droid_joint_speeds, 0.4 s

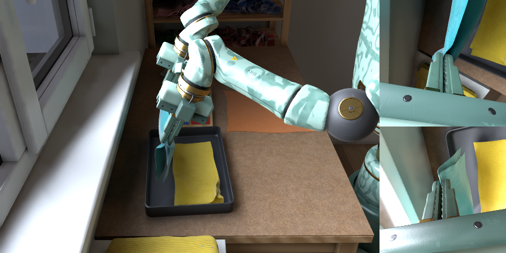R joints 95 14 -115 70 -124 62 -39, 633 -96 188, 45 0 -90, -90 1 -45, 2. L joints 59 12 -50 71 59 -100 -19, 631 114 186, 44 1 -90, -90 1 -44, 3. Torso joints 395. Base. Camera 616 889 715, -4 -84 -54, -100 6 -3

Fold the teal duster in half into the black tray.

[-0.13, -0.09, 0.01, -0.26, -0.05, -0.15, -0.01, 0.99, 0.02, -0.05, -0.06, -0.24, -0.19, 0.35, -0.19, 0.98, 0.000, 0.000, 0.000, 0.000]
